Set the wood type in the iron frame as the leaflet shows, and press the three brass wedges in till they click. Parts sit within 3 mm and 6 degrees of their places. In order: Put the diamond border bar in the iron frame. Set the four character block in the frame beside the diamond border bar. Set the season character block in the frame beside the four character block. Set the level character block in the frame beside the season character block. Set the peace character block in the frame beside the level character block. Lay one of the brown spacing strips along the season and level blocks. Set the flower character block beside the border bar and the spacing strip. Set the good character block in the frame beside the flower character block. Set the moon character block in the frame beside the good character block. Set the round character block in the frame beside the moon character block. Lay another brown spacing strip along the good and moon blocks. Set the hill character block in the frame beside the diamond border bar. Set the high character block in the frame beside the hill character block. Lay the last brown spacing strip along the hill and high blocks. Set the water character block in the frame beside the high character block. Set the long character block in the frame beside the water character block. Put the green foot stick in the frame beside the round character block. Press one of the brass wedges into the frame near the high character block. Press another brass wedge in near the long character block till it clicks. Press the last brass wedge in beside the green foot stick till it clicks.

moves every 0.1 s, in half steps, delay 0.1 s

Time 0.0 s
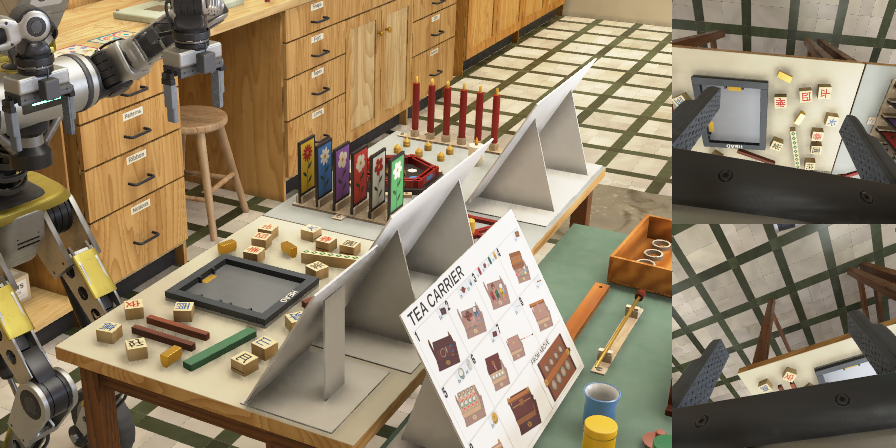C524 R365653700500600500562500579110e304612664 L433646721500600500562500579110e431610791

hold
R500494500 L500494500
R500482500e500482500 L500482500e500482500
R500464500e500464500 L500464500e500464500
R500452500e500454500 L500452500e499454499
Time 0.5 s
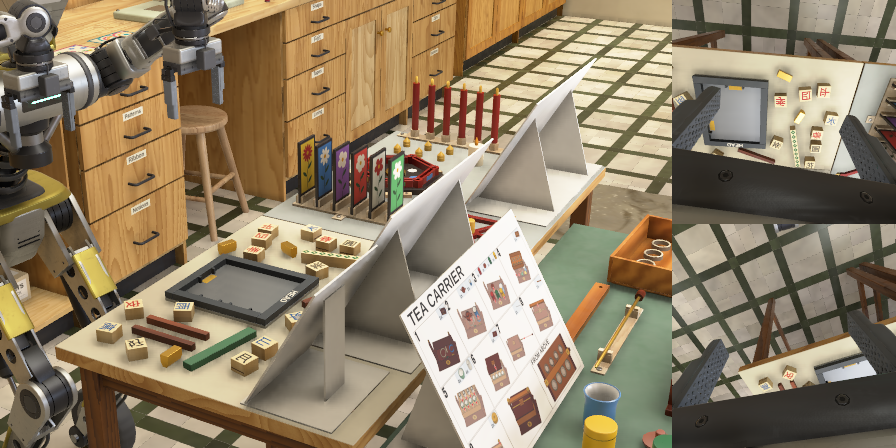C524 R365648700500600500562500579110e304608664 L433642721500600500562500579110e431607791

R500450500e501456501 L500448500e499454499
R500452500e500456500 L500452500e499456499
R500458500e500458500 L500458500e500458500
R500464500e500460500 L500466500e501460501
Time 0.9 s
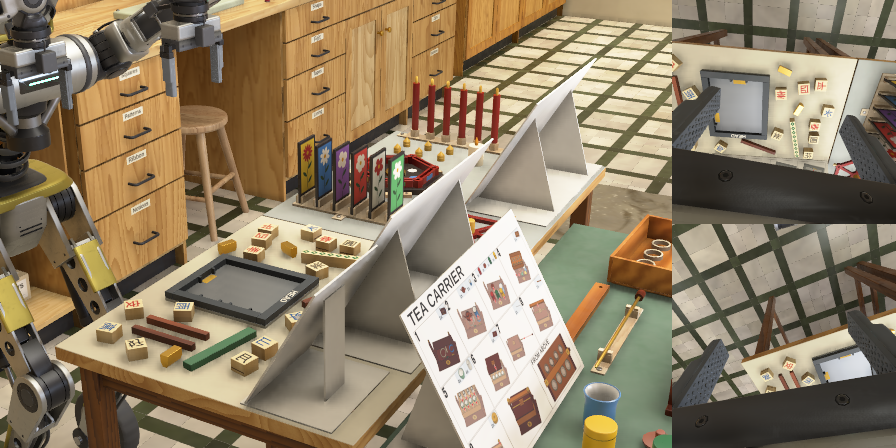C524 R365638700500600499562500579110e304598664 L433632721500600500562500579110e430597790

R500478500e500468497 L500478500e503468503
R500492500
hold
hold
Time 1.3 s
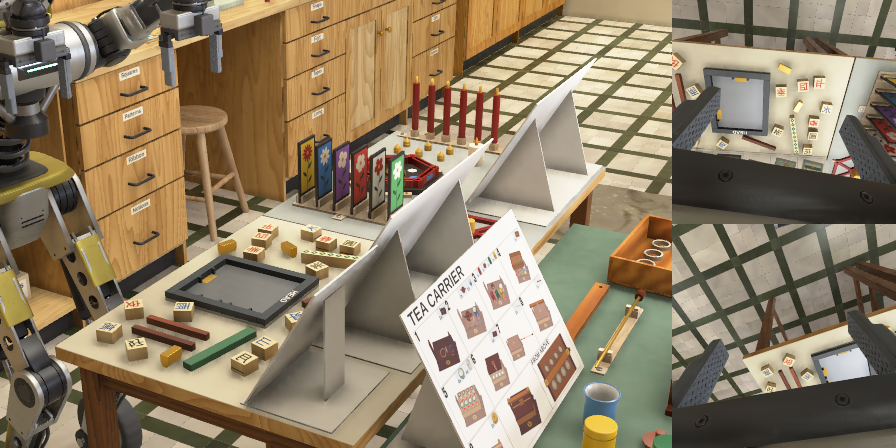C524 R365635700500600500562500579110e304594663 L433629721500600500562500579110e431593791

hold
hold
B502500500
B511500501
B523500502
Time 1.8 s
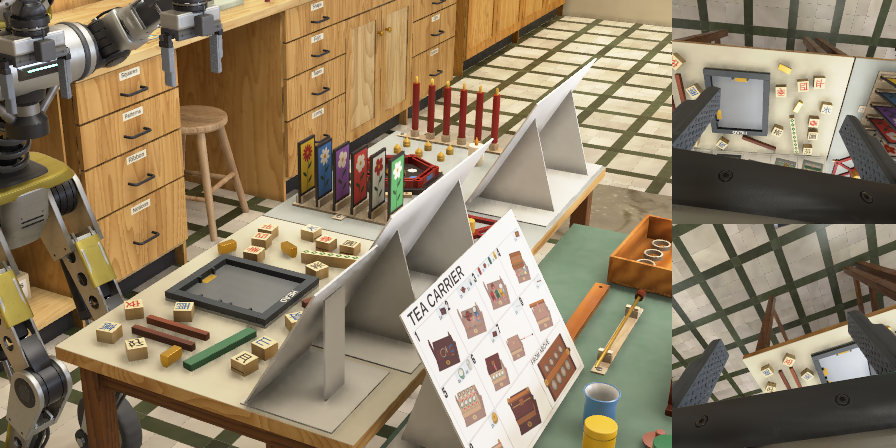C524 R365635700500600499562500579110e306594662 L433629721500600500562500579110e432593790

B536500503
B547500504
B555500505
B561500506
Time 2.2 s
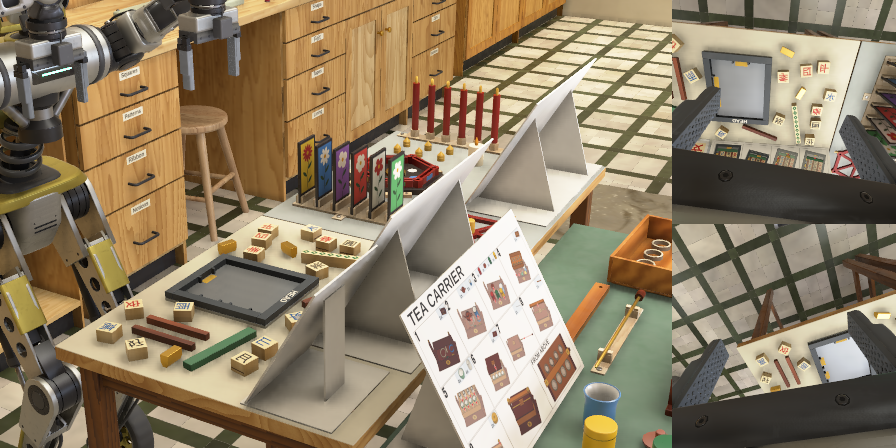C524 R379635690500600499561500579110e322594651 L447629712500600500561500579110e447593779

B564501506
B564501506
B561500505
B555500505
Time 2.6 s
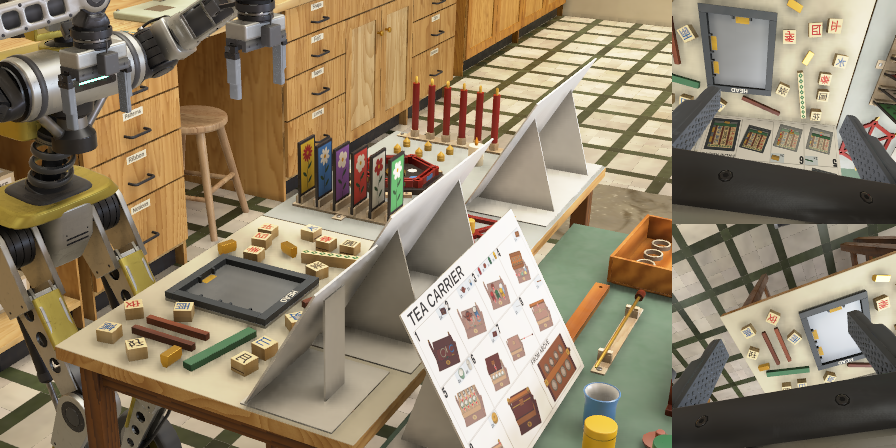C524 R400635676500600500559500580110e340594638 L467629699500600500560500580110e463593768

L497498500 B548500505
B538500504
B526500502
B513500501
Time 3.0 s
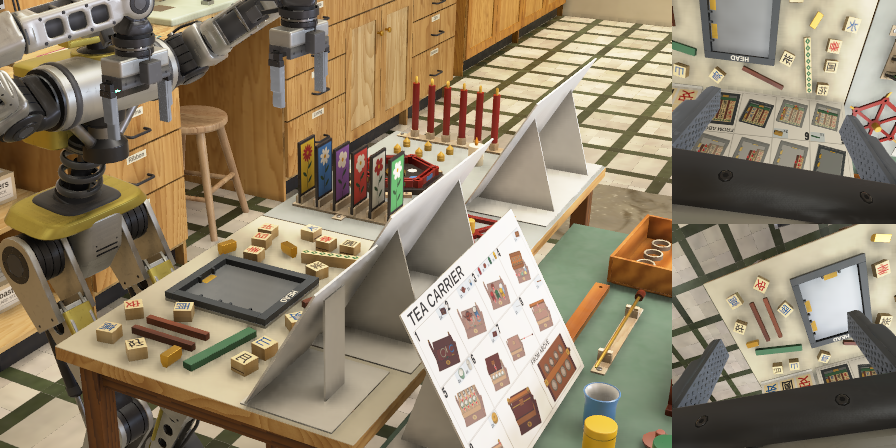C524 R418635664500600500558500581110e359594625 L485629687500600500559500581110e480593757

hold
hold
hold
hold
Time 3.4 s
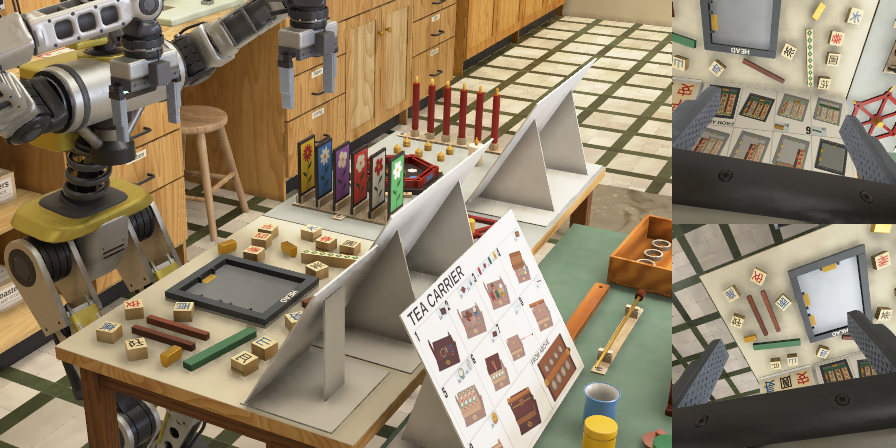C524 R420635663500600499558500581110e361594623 L487629686500600500558500581110e482593755

hold
hold
R500504500500504500460 L500504500500500500460
R497520497500520500460 L501522504500498500460
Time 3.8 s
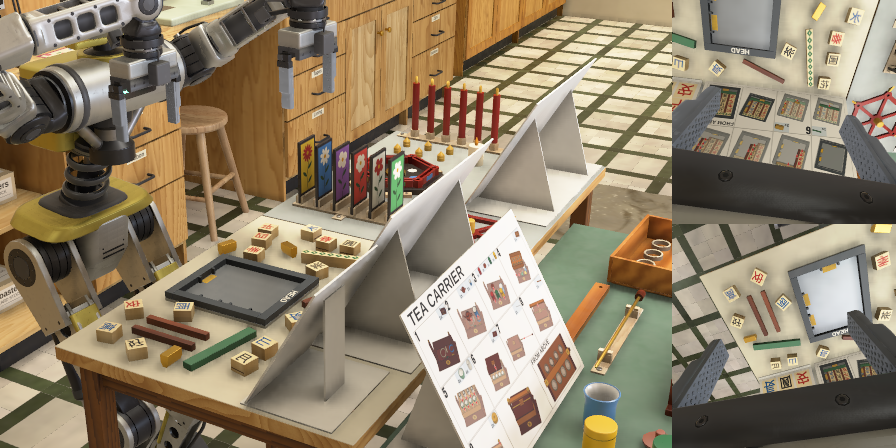C524 R420635662500600499558500581109e361594623 L487629686500600500558500581110e482593755

R493540493501542501460 L504544510500494500460
R489566486501568501473 L508574517500490500460
R486588483500588500500e473522487 L511598520500486500460
R485604481500600500500e473524487 L513614521500486500490
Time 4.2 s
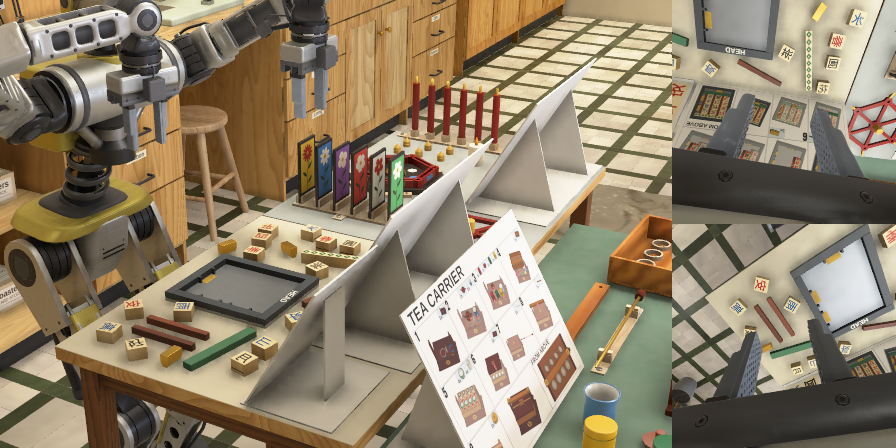C524 R419646660500600500584500553042e358598621 L489641688500600500554500584028e488599760

R483610480500606500500e479528487 L513620521500484500500
R482614479500608500500e485532484 L511624523500484500500
R482614479500608500500e490534484 L512626524500484500500
R483614480500610500500e495548480 L512626524500484500500
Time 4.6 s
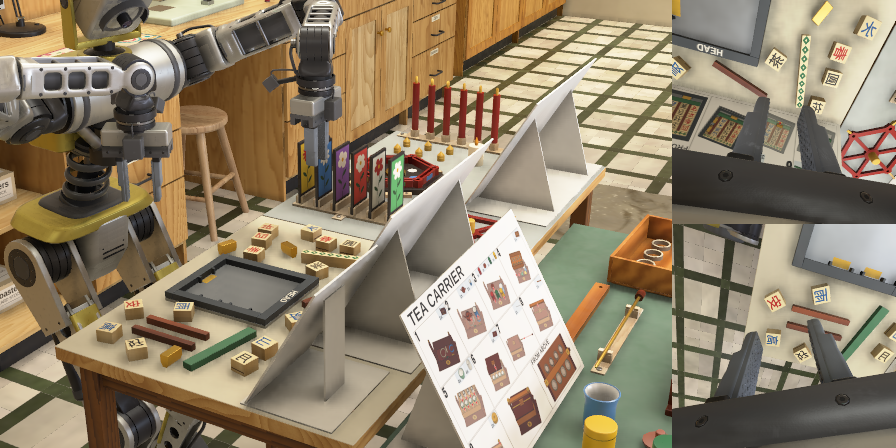C524 R415670656500600500598500479042e354605617 L491667693500600500544500590027e493609766

R483616480500608500500e500572477 L512626524499484501500
R482612481499602501500e500576477 L511620523499486501500
R483602483499594501500e496576482 L508612520500488500500
R489582486499574499500 L507590516500490500500
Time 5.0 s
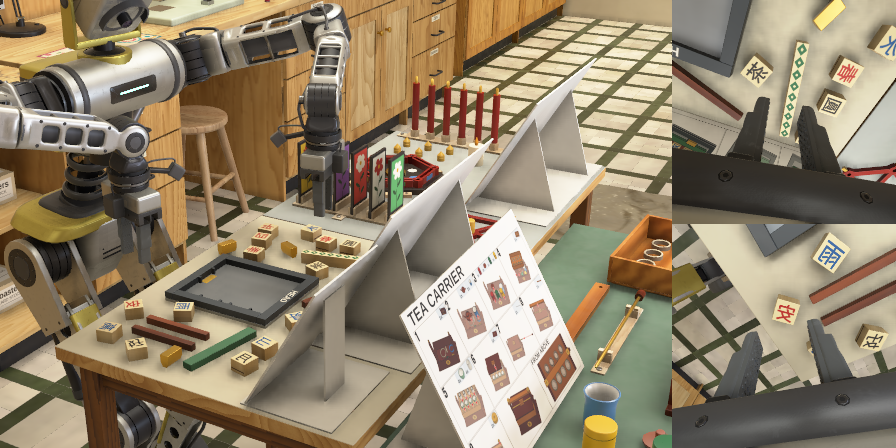C524 R411695652499600500555501417042e354620613 L494694698500600500533500594027e497620767

R492560489499554499500 L506564511500492500500
R494530494499528499500 L504534507
R499508499500510500500
R500500500 L500500500
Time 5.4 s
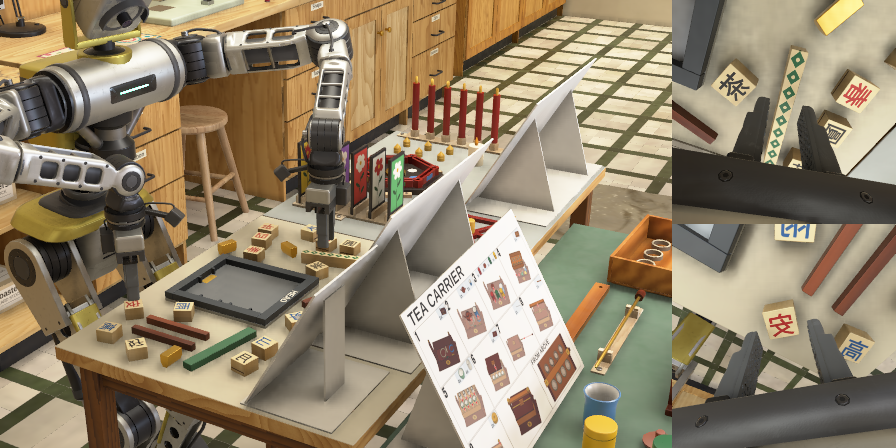C524 R410705650500600500525500403042e354625612 L495705700500600500529500596027e497624767

hold
L500502500
L500518503
L500534506
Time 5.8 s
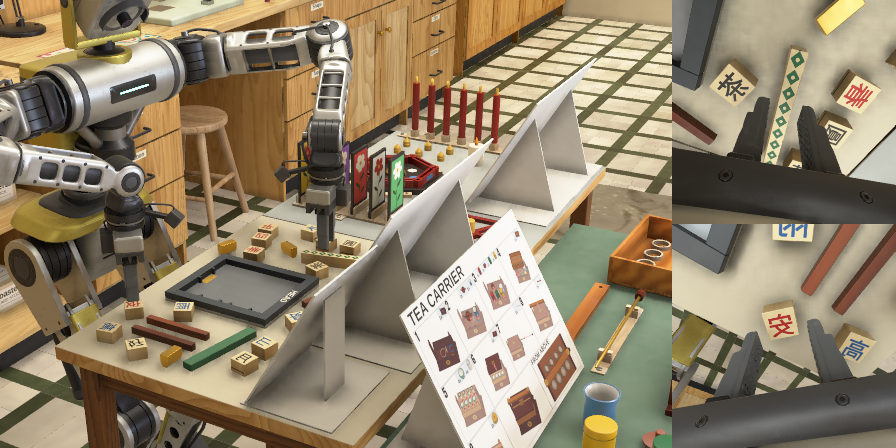C524 R410706650500600500524500403042e354625612 L495706700500600500529500596027e497624767

L500536503e500508494
L499528501e500508494
L500514500e500506497
L500506500
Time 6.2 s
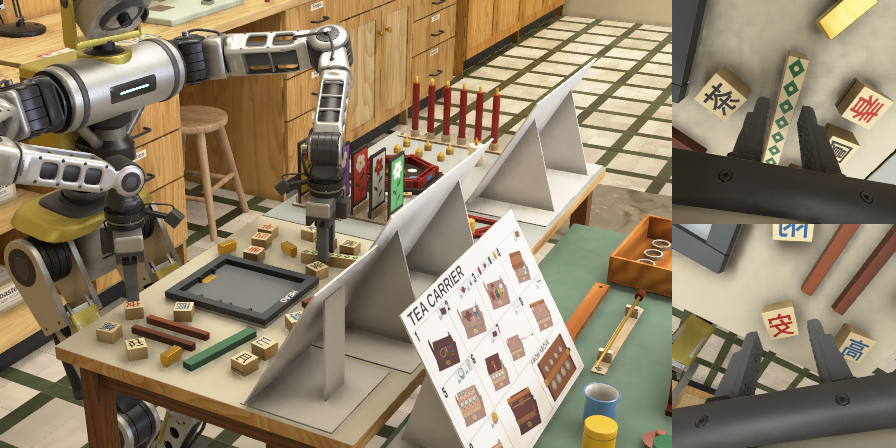C524 R410705650500600500524500403042e354625612 L495713701500600500529500596027e498627766

hold
hold
L500500500500500500482
hold
hold
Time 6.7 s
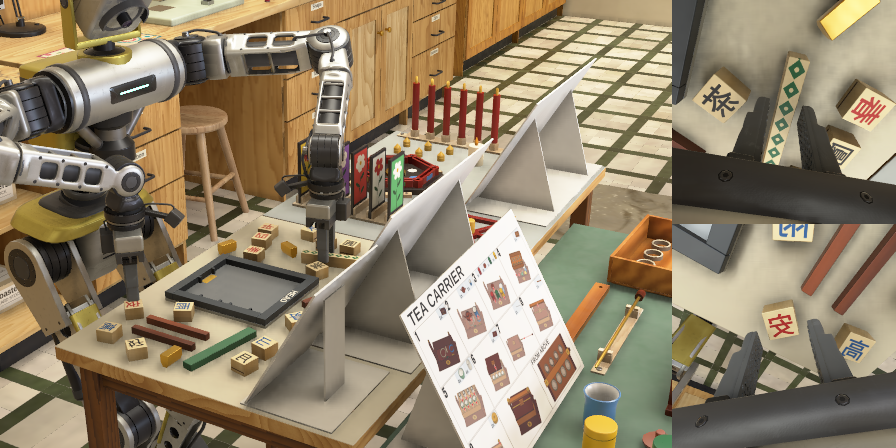C524 R410705650500600500524500403042e354625612 L495713701500600500529500596015e497627766

hold
L500496500
L500482500500500500494
L500464497
L494442489500490500500
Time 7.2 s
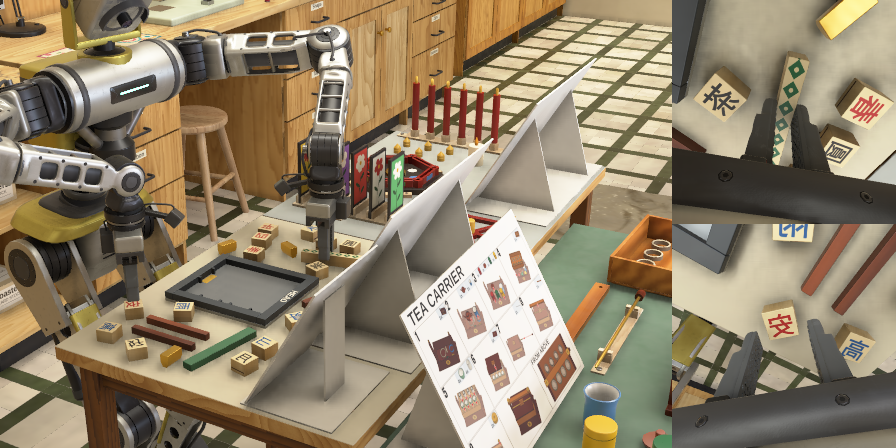C524 R410705650500600500524500403042e354625612 L495711701500600500529500596015e497625767

L486432474500478500500
L472448449500456500500
L461472426500436500500
L453488412500426500500e474488411
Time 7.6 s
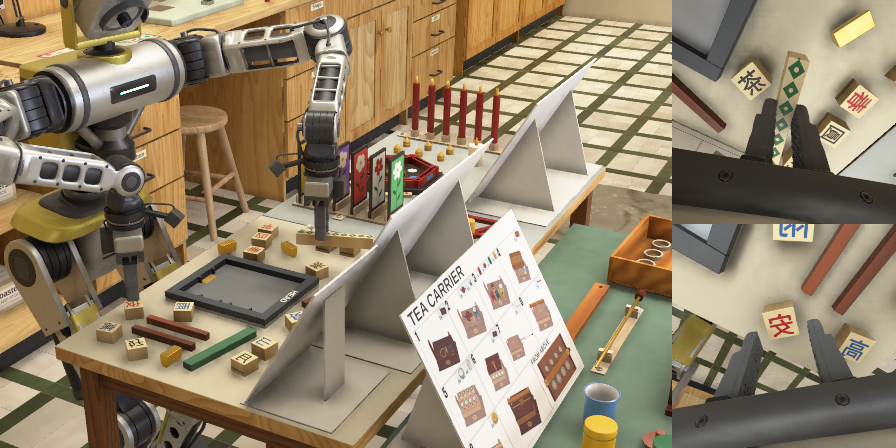C524 R410705650500600500524500403042e354625612 L490699693500600500505500600015e495621759

L451496408500422500500
L451502408500418500500
L450506409500418500500
L453512412499424499500
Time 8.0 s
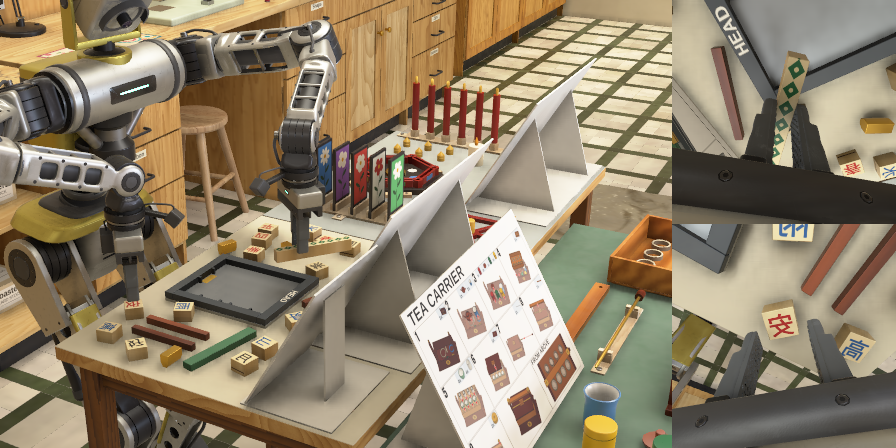C524 R410705650500600500524500403042e354625612 L480699673500600501449499586015e487621738

L457518419499432499500
L468534439501446496500
L478542457504460496500
L490530479503478497500
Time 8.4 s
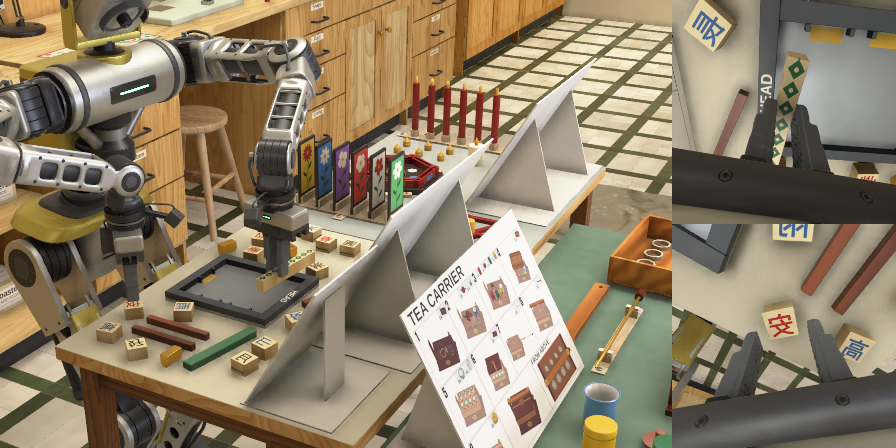C524 R410705650500600500524500403042e354625612 L472704658501600502416500555015e477627724

L499510493
hold
hold
L499508501503502497500
